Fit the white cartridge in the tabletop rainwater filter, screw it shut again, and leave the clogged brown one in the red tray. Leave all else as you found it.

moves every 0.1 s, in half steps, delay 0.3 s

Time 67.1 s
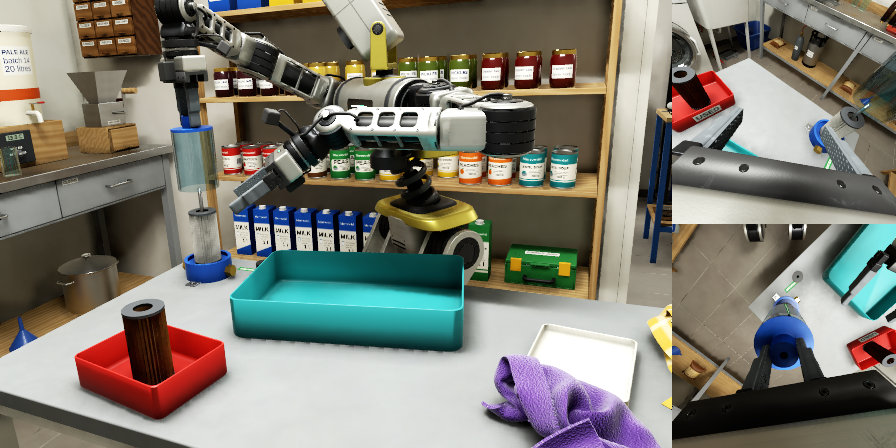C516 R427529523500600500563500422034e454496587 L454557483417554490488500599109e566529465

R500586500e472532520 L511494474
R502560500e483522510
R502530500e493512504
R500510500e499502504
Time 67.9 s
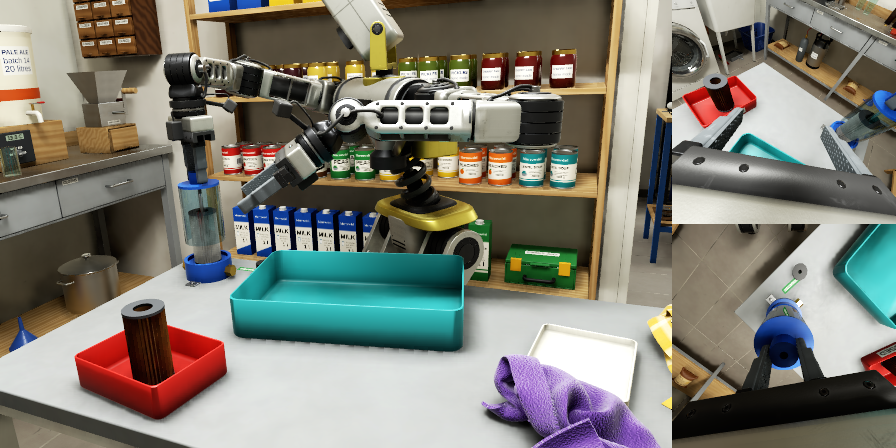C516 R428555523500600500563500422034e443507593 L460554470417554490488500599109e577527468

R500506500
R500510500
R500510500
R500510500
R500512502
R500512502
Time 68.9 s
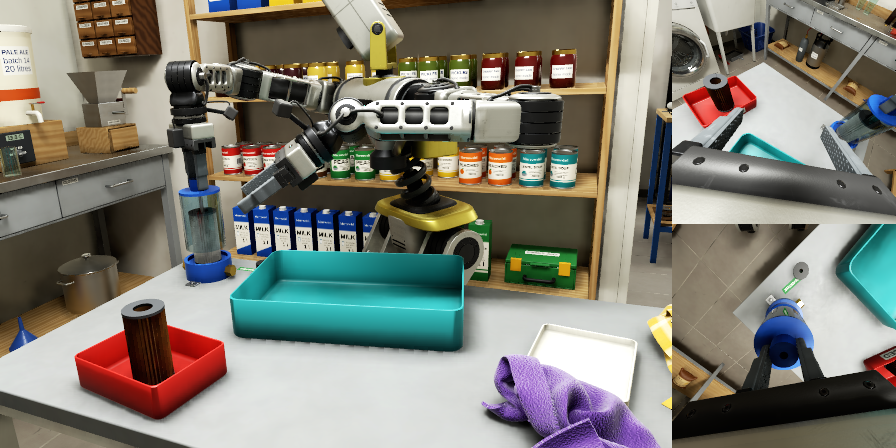C516 R427559523500600500563500422034e443509593 L460554470417554490488500599109e577526468

R500510500
R500510500
R500510500
R500510500
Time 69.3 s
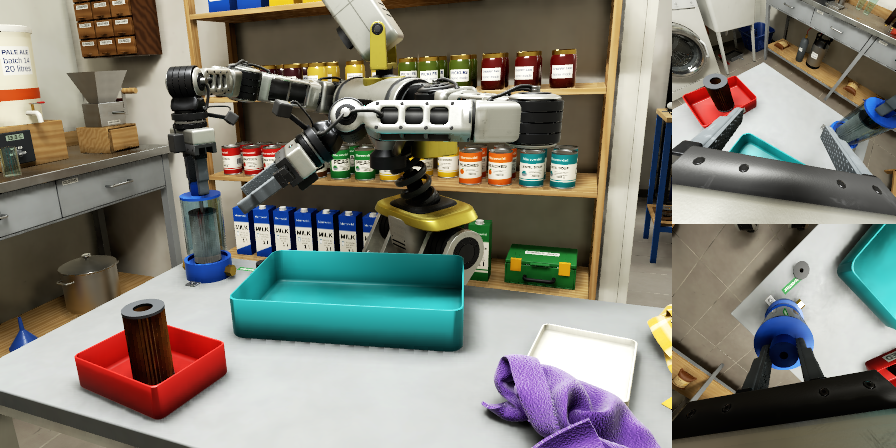C516 R427562523500600500563500422034e442510593 L460554470417554490488500599109e577526468

R500510500
R500510500
R500510500
R500510500
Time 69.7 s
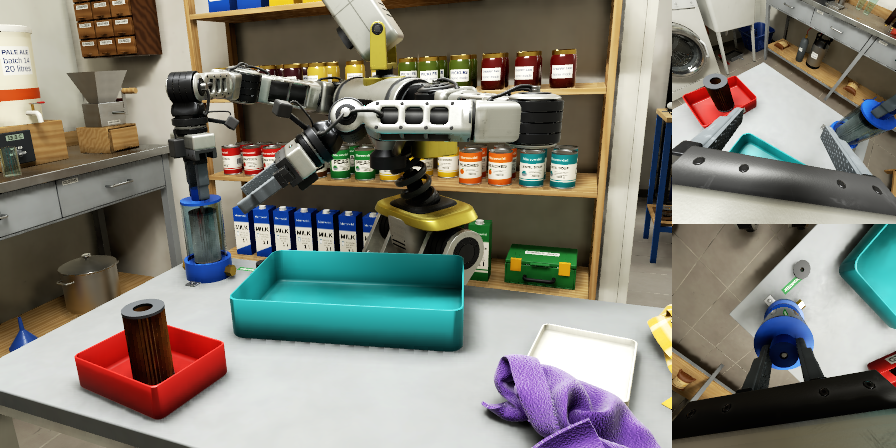C516 R427564523500600500563500422034e442511594 L460554470417554490488500599109e577526468

R500508500
R500506500
hold
hold
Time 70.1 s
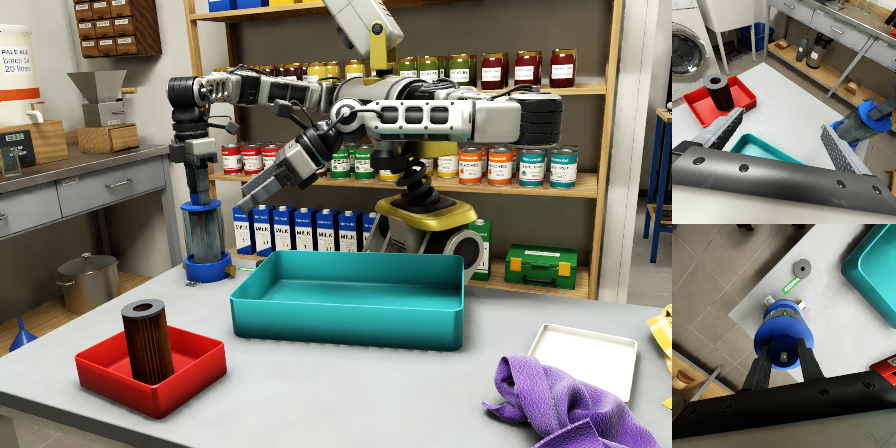C516 R427567523500600500563500422034e441512594 L460554470417554490488500599109e577526468

R500500500
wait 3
R500500500500500500530
hold
hold
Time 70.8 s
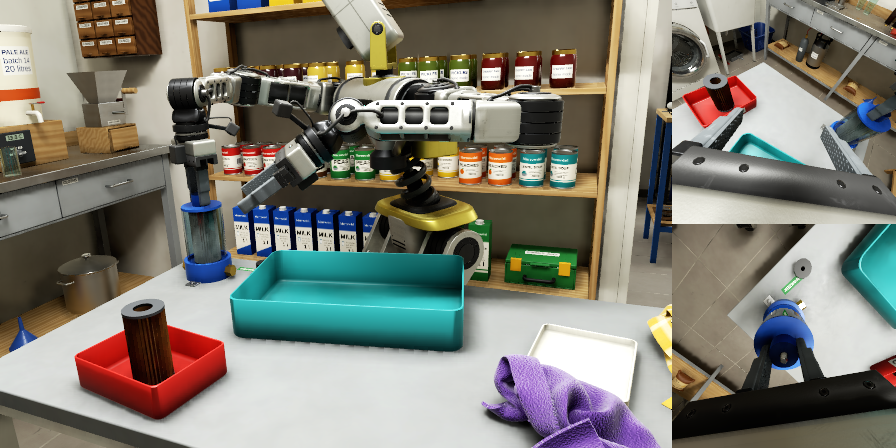C516 R427567523500600500563500422034e441513593 L460554470417554490488500599109e577527468

hold
R500494500
R500482500
R504462501
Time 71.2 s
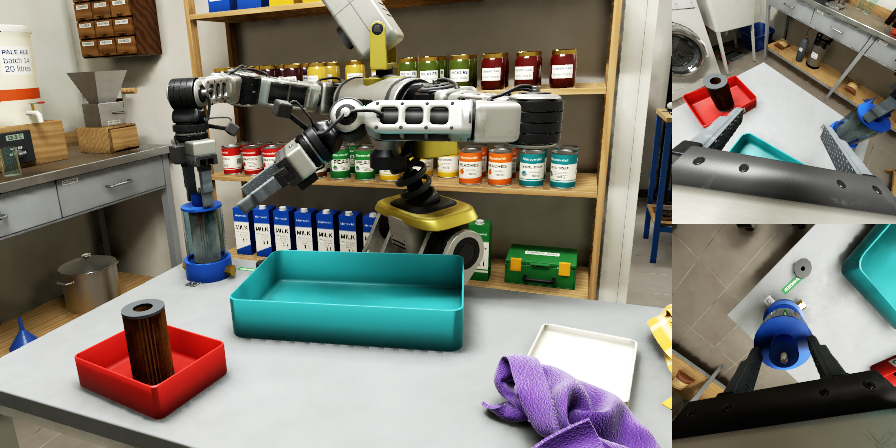C516 R427567523500600500563500422064e441513593 L460554470417554490488500599109e577526468

R514436501
R536430505500500500508
R570458507
R594490511500500500511
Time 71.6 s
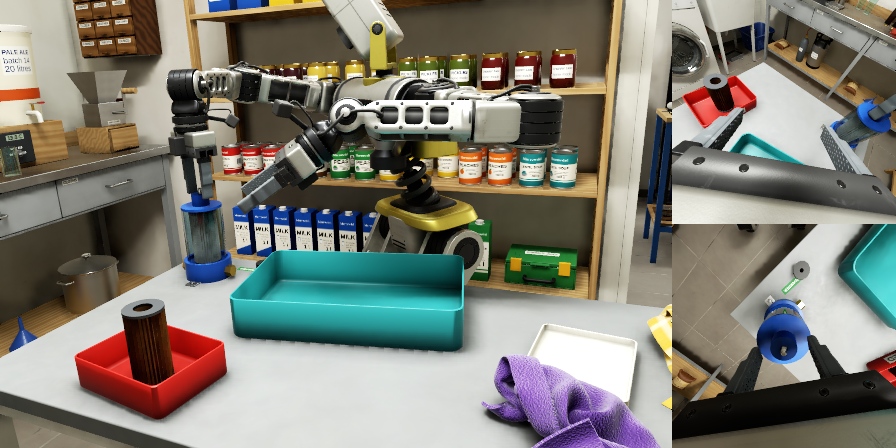C516 R428561523500600500563500422064e442511593 L460554470417554490488500599109e577526468

R602514511
R592534511
R568564507
R542590504
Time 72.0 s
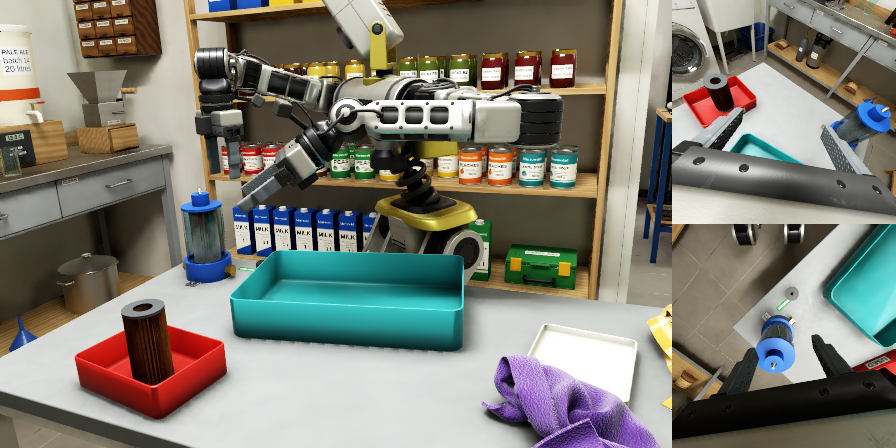C516 R444554525500600500563500422075e442504596 L460554470417554490488500599109e577526468

R520602501e494540490
R506604501
R500602500
R500592500
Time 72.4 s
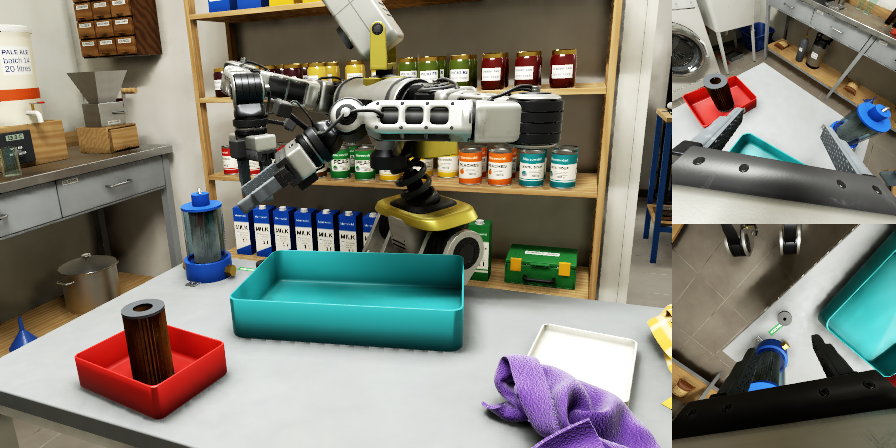C516 R457569526500600500563500422075e441508596 L460554470417554490488500599109e577526468

R500566500
R500538500
R500516500
hold
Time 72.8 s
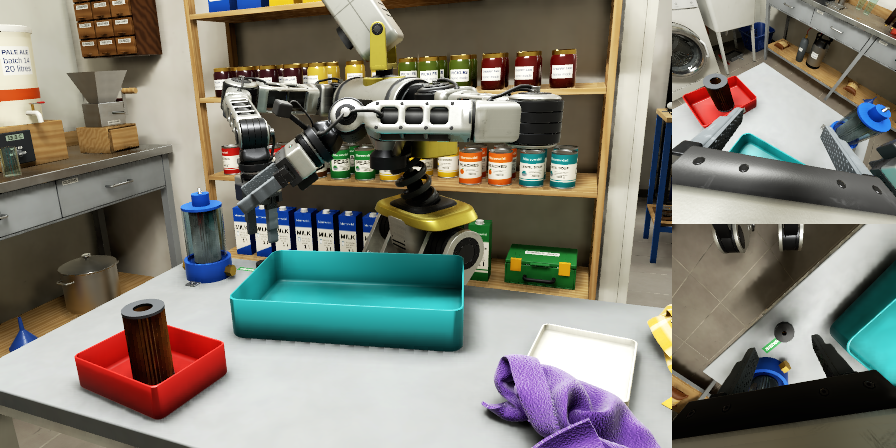C516 R457590526500600500563500422075e440518595 L460554470417554490488500599109e577527468

hold
R498502500500496500496
R498506500500490500485
R498514500500482500500
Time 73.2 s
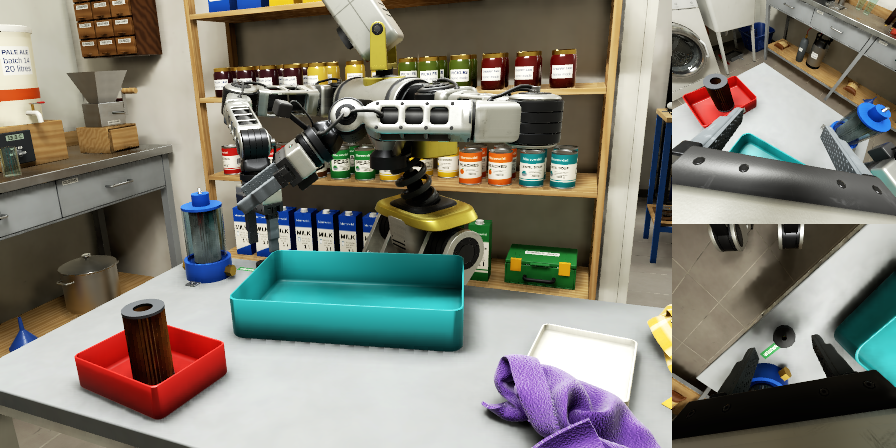C516 R457593526500600500563500422075e440521594 L460554470417554490488500599109e577527468

R498520500500476500500
R500522500500474500500
R500524500500476500500
R500528498500484500500
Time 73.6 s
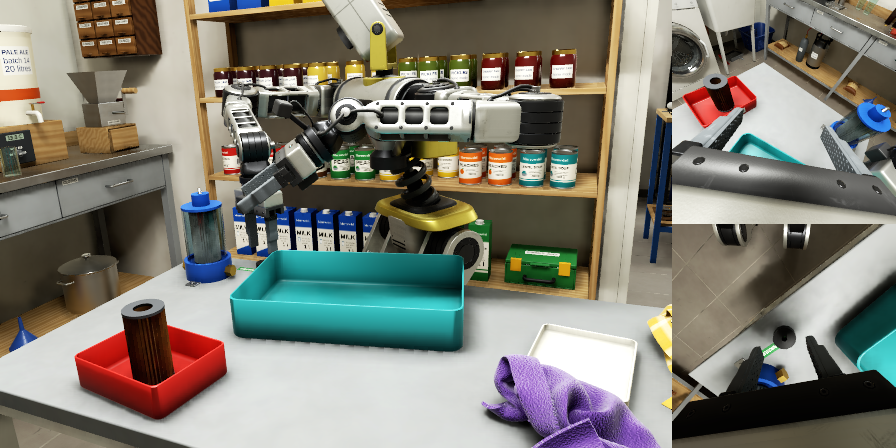C516 R457595526500600500570500429060e440522594 L460554470417554490488500599109e577527468

R499532498
R500530500
R500524502
R500516500
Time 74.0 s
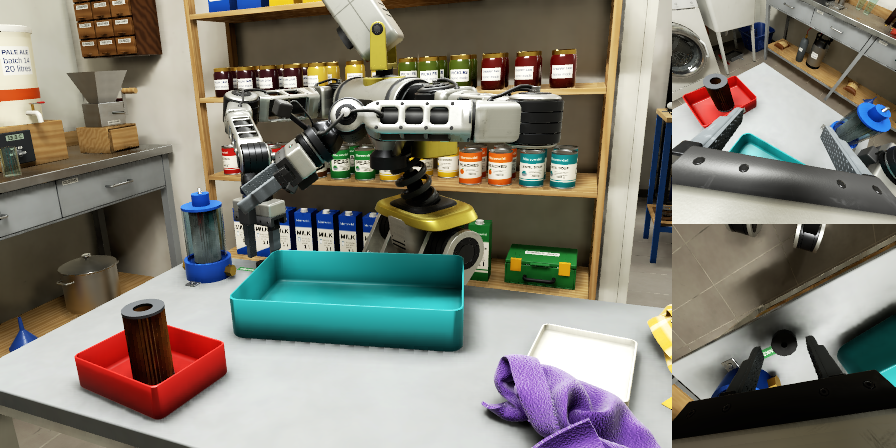C516 R457601526500600500580500440060e440526593 L460554470417554490488500599109e577527468

hold
R500500500
R500498502500500500460
R500500500500500500460
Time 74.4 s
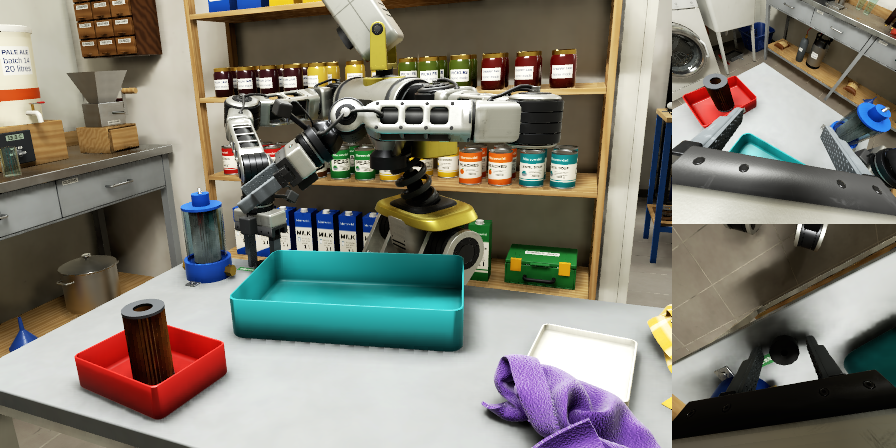C516 R457606526500600500580500440060e441529593 L460554470417554490488500599109e577527468

R500500500500500500460
R500500500500500500490
R500500500500500500490
R500500500500500500490
